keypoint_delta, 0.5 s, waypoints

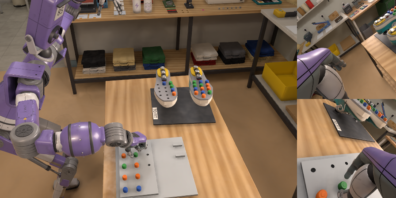R -64 874 791, 2 100 3, 68 -3 74, 15, tips 15 26 124, 15 68 125, 6 43 74, -10 41 66. L -223 553 1521, 0 100 0, -100 0 -10, 96, tips 15 12 123, 21 -106 124, 4 -106 125, -13 -107 122. Base. Camera 911, -1 60 80, 100 1 0

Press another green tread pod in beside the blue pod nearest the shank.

R500502500506500507494500493t500506500i500492500m500500500r500500498 L500500500500500500500500500 B500500500
